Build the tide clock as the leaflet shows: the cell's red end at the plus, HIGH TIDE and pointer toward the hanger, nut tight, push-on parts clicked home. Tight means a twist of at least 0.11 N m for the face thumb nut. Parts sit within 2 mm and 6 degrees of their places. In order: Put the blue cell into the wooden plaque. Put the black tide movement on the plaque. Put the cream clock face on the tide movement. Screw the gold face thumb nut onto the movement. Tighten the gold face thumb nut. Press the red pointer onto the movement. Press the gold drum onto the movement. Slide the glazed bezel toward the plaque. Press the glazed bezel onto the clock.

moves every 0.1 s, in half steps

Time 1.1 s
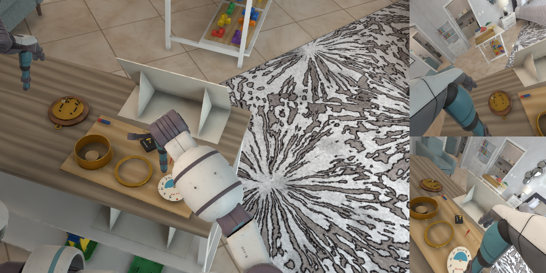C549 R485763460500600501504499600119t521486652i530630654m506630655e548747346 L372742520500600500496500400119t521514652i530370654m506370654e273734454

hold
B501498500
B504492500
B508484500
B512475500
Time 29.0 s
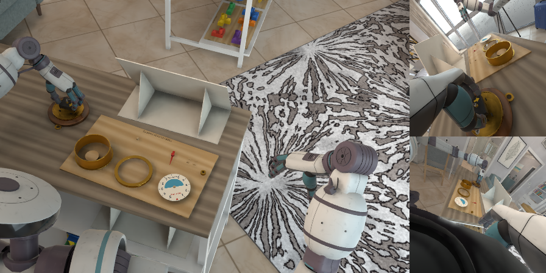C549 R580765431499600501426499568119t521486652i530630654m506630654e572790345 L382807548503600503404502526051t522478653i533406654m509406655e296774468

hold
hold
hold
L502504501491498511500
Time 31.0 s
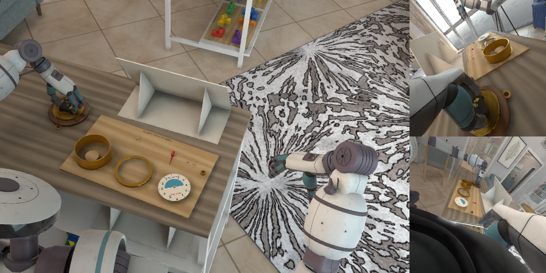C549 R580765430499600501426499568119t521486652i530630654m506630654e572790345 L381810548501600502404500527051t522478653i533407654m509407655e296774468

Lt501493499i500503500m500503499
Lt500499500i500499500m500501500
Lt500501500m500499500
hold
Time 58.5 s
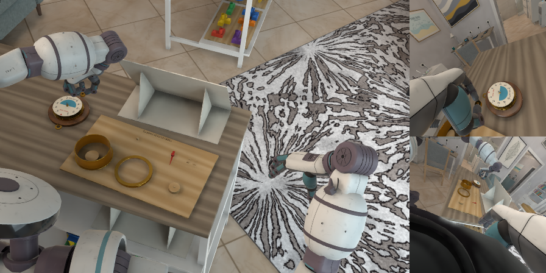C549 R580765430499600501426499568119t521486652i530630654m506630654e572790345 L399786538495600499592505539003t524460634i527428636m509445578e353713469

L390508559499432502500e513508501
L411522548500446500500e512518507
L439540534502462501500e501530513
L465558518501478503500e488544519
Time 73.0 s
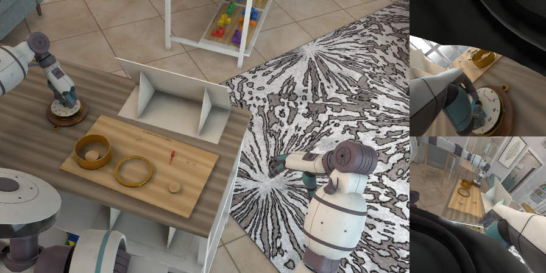C549 R580765431500600500426499568119t521486652i530630654m506630654e572789345 L381811549506600498419506558004t525461633i527429636m509444580e307763473

L505500498499600504500
L504502495496588505500e627468527
L503502497498572506500e604436516
L503500499499556504500e586422507
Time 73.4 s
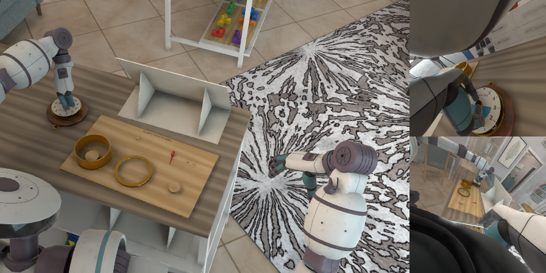C549 R580765431500600500426499568119t521486652i530630654m506630654e572789345 L382811548503600495472506596004t525461633i527429636m509444580e331756479

L500500500499546504500e574422499
Re500502500 L500500500500542504500e573428495
Re499498497 L498500499501542503500t499492497i501508496m500500499e569438493
Re498494495 L497498501499548502500t500496499i501504499e568444491
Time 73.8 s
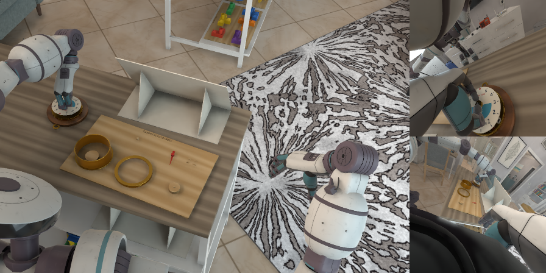C549 R580765430500600501426499568119t521486652i530630654m506630654e572789345 L382811548501600494502506600004t525461633i527429636m509444579e344742479

L496504499499556502500t501500500i500500501m500500501e564458491
L500500500501546503500t501501500i501499500m500500501
Lt501502500i500499500
Lt500502500i500498499
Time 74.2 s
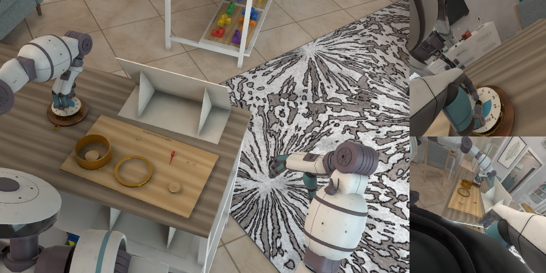C549 R580765430499600501426499568119t521486652i530630654m506630654e572789345 L382811548499600494526505596005t525462633i528428636m509444580e352736477

Lt500503500i500497500
Lt500504500i499494500m500501502
Lt499502500i499494500m500501506
Lt499500500m500502509
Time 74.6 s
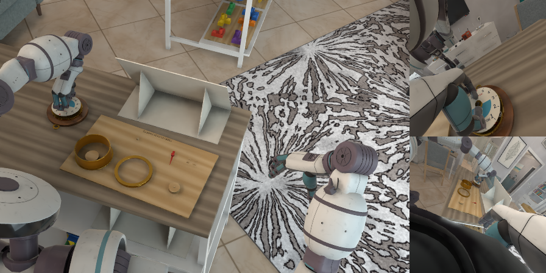C549 R580765430499600501426499568119t521486652i530630654m506630654e572789345 L382811548499600495526505596011t525465633i527422636m509445584e352736477

Lt499498500m500501509
Lm500500507
L499498502500484500500
L499496502498458499500
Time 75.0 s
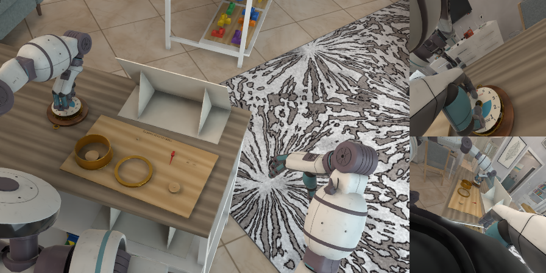C549 R580765430499600501426499568119t521486652i530630654m506630654e572789345 L382811548499600495523505597010t524464633i527421636m509446592e352736477

Re501500498 L497498503498430499500e441538508
L496502505501408498500t500499500e400546507
L494502504501396498500m500500501
L496498505501390498500e356516483
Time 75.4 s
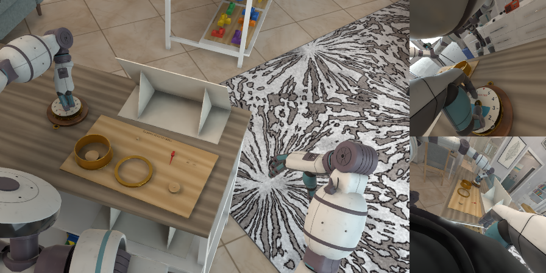C549 R580765431499600501426499568119t521486652i530630654m506630654e572789345 L382811549501600495466505594009t525463633i526421636m509446592e336743478

L497498501499386497500e333526470
L497498503500384496500
L494494504502382494500
L494494504504382495500e352462429
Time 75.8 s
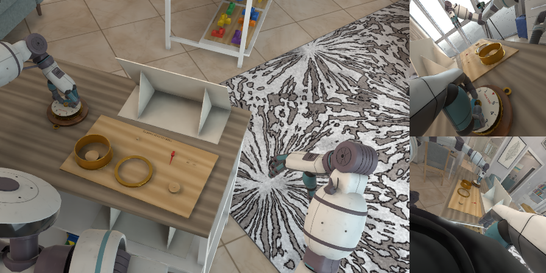C549 R580765431499600501426499568119t521486652i530630654m506630654e572789345 L381811550502600497409504542009t525463633i526421636m509446593e305744471

L496494500504386495500
L496496499504394495500e407436432
L496498499504402495500e442416440
L496498499504412495500e480394449
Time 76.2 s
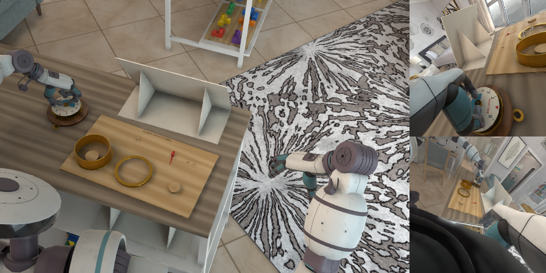C549 R580765430499600501426499568119t521486652i530630654m506630654e572789345 L380811550504600500408504462009t525463633i526421636m509446593e288731458

L496500499503420497500
L496500499503424499500e569350463
L496498499503436499500e574374472
L494494498504452501500e549422479
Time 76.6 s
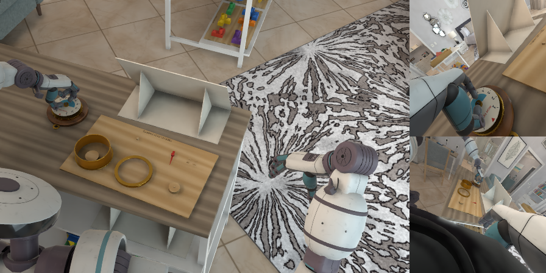C549 R580765430499600501426499568119t521486652i530630654m506630654e572789345 L380811550504600502433505426009t525463633i526421636m509446593e296706451

L494500498502462501500e522466489
L496502500502466501500e516478493
L498500499502466501500e519480497
L503498499501466503500e518484499
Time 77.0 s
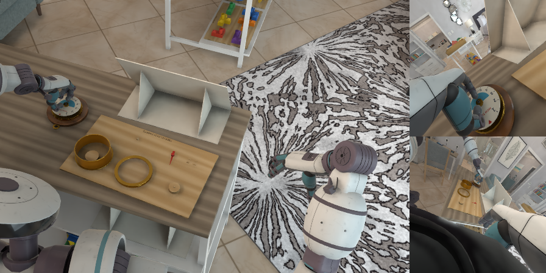C549 R580765431500600500426499568119t521486652i530630654m506630654e572789345 L379811550503600504457505410009t525463633i526421636m509446593e299701450

L503498499501462503500e517488500
L501500498500450500500e508504507
L498500499500438500500e500522515
L498500499502432501500e506530524
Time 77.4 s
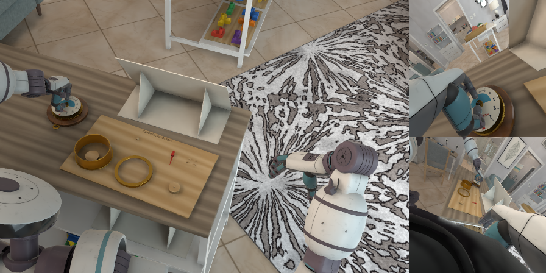C549 R580765430499600501426499568119t521486652i530630654m506630654e572789345 L379810550501600505492505400009t525463633i526421636m509446593e301702451

L501502498501422503500
L503500497499410502500e551524540
L508500497499400502500e547558555
L504504495499396502500e549582565
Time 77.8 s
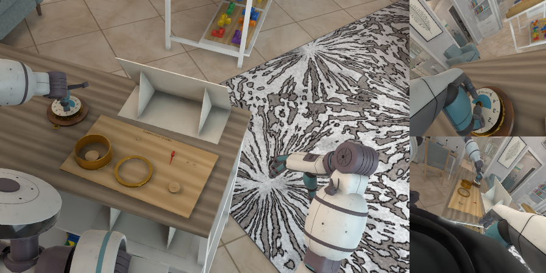C549 R581765430499600501426499568119t521486652i530630654m506630654e572789345 L380810549499600505552505415009t525463633i526421636m509446593e307709458

L501504496499392504500
L502504494497388503500e606538551
L509502493497384503500
L509502493497384503500e612542543
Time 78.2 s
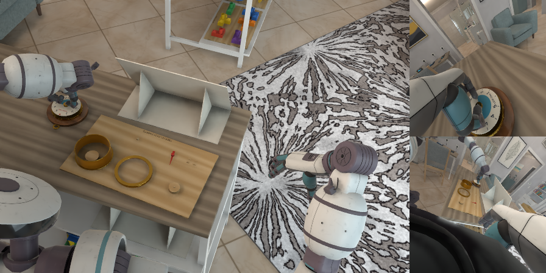C549 R580765430500600501426499568119t521486652i530630654m506630654e572789345 L380810548497600502597504476009t524462633i526421636m509446593e324719469

L508502497495384502500e602550537
L505504498496382500500
L507506499496388500500t500498500i500503500
L507506499496408500500t499496500i500506500e558558523
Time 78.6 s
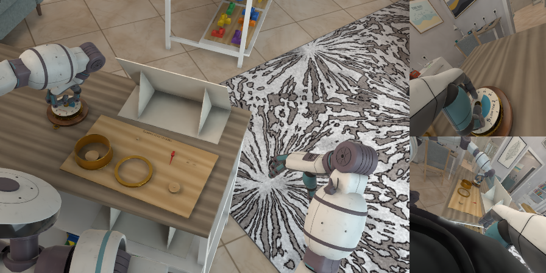C549 R580765431500600501426499568119t521486652i530630654m506630654e572789345 L380811548496600498586504552007t524462633i526422636m509446593e340730475

L507502499496432500500e548530511
L503500497498464499500t500497500i501506500
L501498498498488499500t501502500i501506500
Lt500501499i500502499
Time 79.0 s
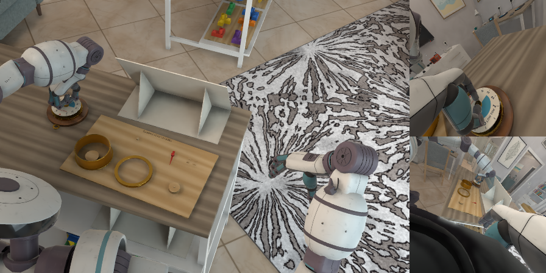C549 R580765430499600501426499568119t521486652i530630654m506630654e572789345 L381811547497600496572505569003t524461634i527428637m509446593e346734477

L500502500498508499500t501497498i501503497m500500498
L500502500500530500500t501492497i501505496m500501496
L498500499500558500500t501491497i501507496e481460488
L496500500500586500500i501509496m500500496
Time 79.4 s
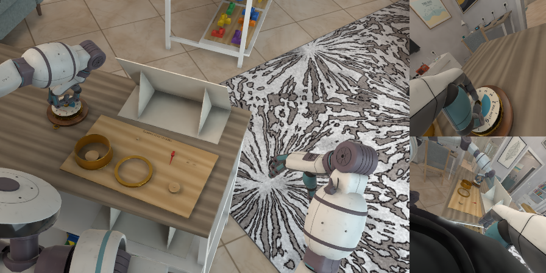C549 R580765431499600501426499568119t521486652i530630654m506630654e572789345 L381811548496600497588505548002t525460633i527427636m509447589e344731476

L494502500500606500500m500500496
L494502500500614500500t501491497m500500496e411458475
L493502501501616498500m500500496
L495504502501616498500e373498473
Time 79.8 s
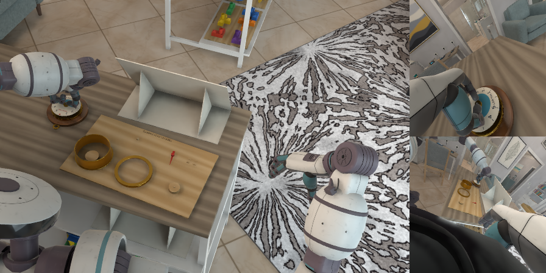C549 R580765430499600501426499568119t521486652i530630654m506630654e572789345 L380811548495600500598505481003t525460633i527428636m509446585e329722471

L495504502501618498500t500491496m500500496e354528471
L496504505501618498500
L496504505501616496500i502509495m500500497e363522454
L496504505501616496500m500499498e373518447
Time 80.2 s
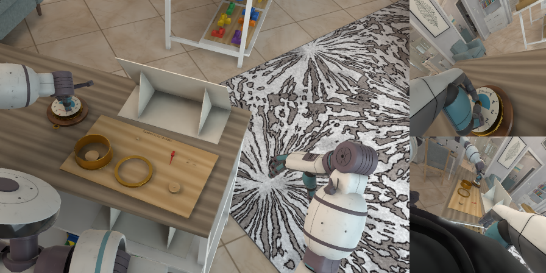C549 R580765430499600501426499568119t521486652i530630654m506630654e572789345 L379811549497600504544505411003t524460633i527428636m509446581e302725464

L497504503501612496500
L497504503500600496500m500498498e406532456
L499504504500588496500
L499504504500580496500e445526471
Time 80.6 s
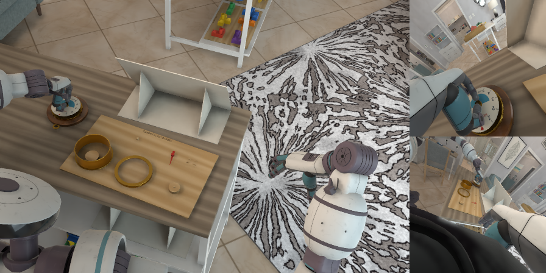C549 R580765430499600501426499568119t521486652i530630654m506630654e572789345 L380811550499600505485504401004t524460633i527428636m509444579e284730456

L499504502500570496500
L499504502500564496500
L499502502500562496500
L500502504499562497500
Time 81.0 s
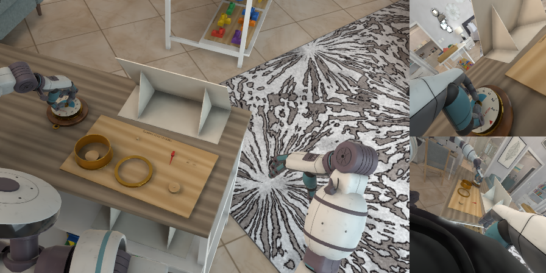C549 R580765430499600501426499568119t521486652i530630654m506630654e572789345 L380811550502600505441505419004t524460633i527427636m509444579e278736453

L501502503499562497500
L501502503499562497500
L501502503497562497500
L502502501496568499500
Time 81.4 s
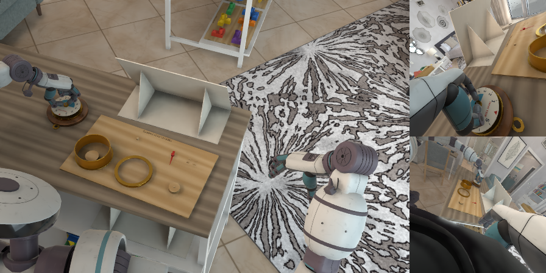C549 R580765430499600501426499568119t521486652i530630654m506630654e572789345 L380811550505600503410505456004t524460633i527427636m509444579e278749456

L504502501496576499500e546556540
L504502501498584499500
L504502500498594499500e587536557
L504502500497606501500
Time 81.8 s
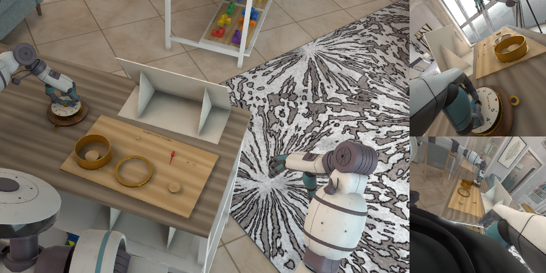C549 R580765430500600501426499568119t521486652i530630654m506630654e572789345 L381811550506600501401506516004t524460633i527427636m509444579e288759464

L505502498495614502500e645516569
L505502498497616503500
L506502496497614503500e663494555
L504502495497612503500e658482540
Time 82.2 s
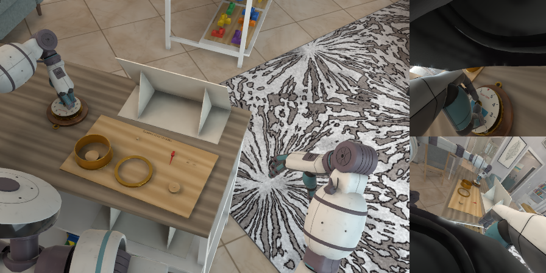C549 R580765431500600500426499568119t521486652i530630654m506630654e572789345 L381811549506600497435506576004t524460633i527427636m509444579e316761476

L504502495496592505500e634458526
L503502497498566506500e600432510
L501502498500548504500e578422504
Re499506504 L501502498500542504500e574426499
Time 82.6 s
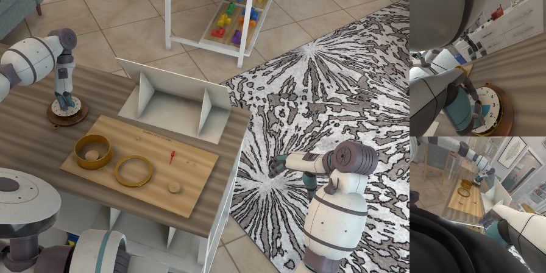C549 R580765430500600500426499568119t521486652i530630654m506630654e572789345 L382811548503600495481506598004t524460633i527428636m509444579e336749479

Re500506506 L498500499499542504500e573440495
Re500504504 L498500499499546502500t500495498i501505498e569448493
L498500499499554502500t500499500i500501500e560454490
L499500497501550503500t500501500i500499500
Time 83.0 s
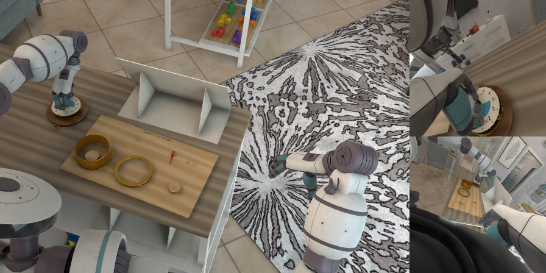C549 R580765430499600500426499568119t521486652i530630654m506630654e572790345 L382811548501600494514506599004t524460633i527427636m509444579e349738478

L501500498499530502500
Lt500502500i500498500
Lt500503500i499496500m500501502
Lt500504500i499494500m500501507
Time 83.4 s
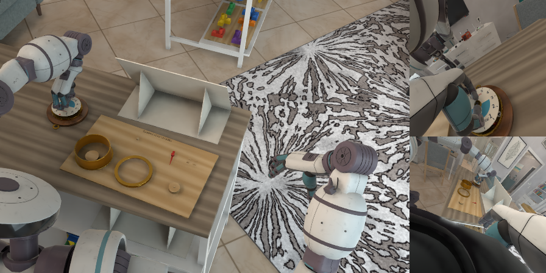C549 R580765431499600500426499568119t521486652i530630654m506630654e572790345 L381811548500600494527506596007t524462633i527424636m509445580e352737478

Lt500502500i499495499
L500500500t501500500m500500507
L500500500500496500500t500499500m500500507
L499498502500476500500m500500507
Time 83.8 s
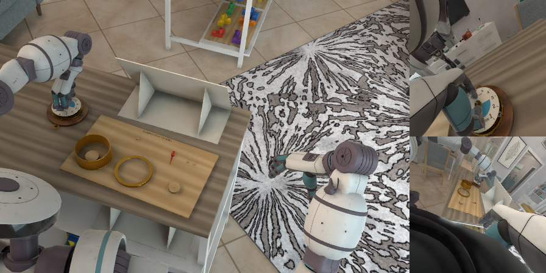C549 R580765430499600501426499568119t521486652i530630654m506630654e572790345 L382811548500600494526506596010t524463633i526420635m509445588e352737478

L499496502502450501500
L499498504500424500500e440522504
Re500502504 L499500504500406500500e407524501
L497500503499394497500
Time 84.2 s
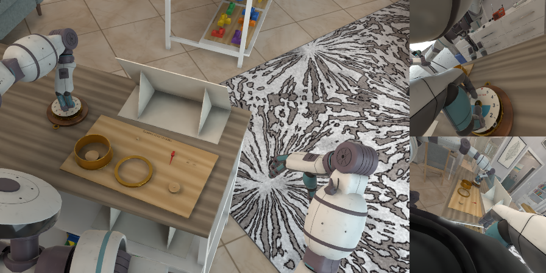C549 R580765430499600501426499568119t521486652i530630654m506630654e572790346 L382811548501600495471505595010t524463633i526420635m509445593e342741478

L497498503499390497500e353502480
Re500498500 L495496502501386496500e335500466
L495498502501382496500
L494494504502380494500e342462437
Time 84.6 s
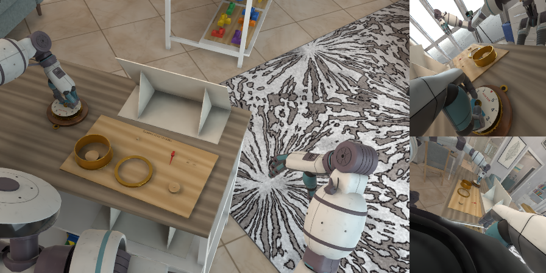C549 R580765431499600501426499568119t521486652i530630654m506630654e572790346 L381811549503600497411504546010t524463633i526420635m509445593e312740472

L495498502502380494500e366438427
L496496500504384495500
L496494499504392495500e429410430
L494498498504400495500
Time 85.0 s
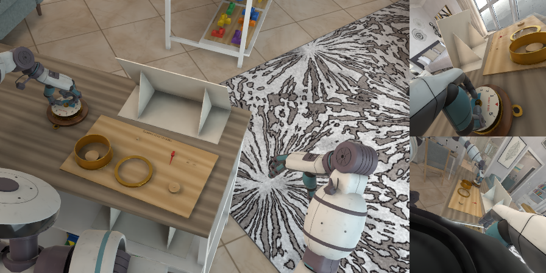C549 R580765430499600501426499568119t521486652i530630654m506630654e572790346 L380811550504600500402504479010t524463633i526420635m509445593e293726459

L496498499503420497500
L498498499503444497500e525414469
L498500499503460499500
L496500500502466501500e530446484
